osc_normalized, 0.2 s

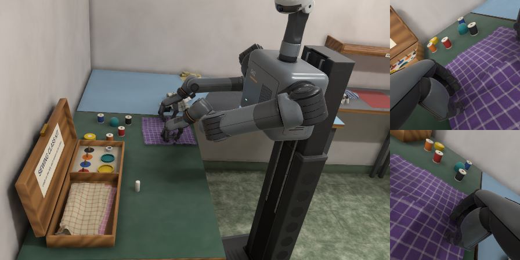R 311 -509 816, 5 13 -99, 98 -18 2, 21, tips 17 28 123, 25 68 125, 6 64 124, -13 40 67. L 337 -318 817, 0 -14 -99, -98 18 -3, 22, tips 17 -27 123, 25 -67 124, 6 -65 124, -13 -41 67. Camera 714 984 1625, -31 -82 -48, -95 28 12

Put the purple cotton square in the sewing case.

[0.004, 0.000, 0.012, -0.004, 0.002, -0.001, 0.34, -0.002, -0.026, 0.001, -0.002, 0.010, 0.001, 0.000, 0.022, 0.001, 0.000, 0.000, 0.000, -0.001, -0.001, 0.000, 0.000, 0.000, 0.000, 0.50, 0.000, 0.000, 0.000, 0.000, 0.000, 0.000, 0.000, -0.008, 0.005, 0.000, 0.000, 0.000]
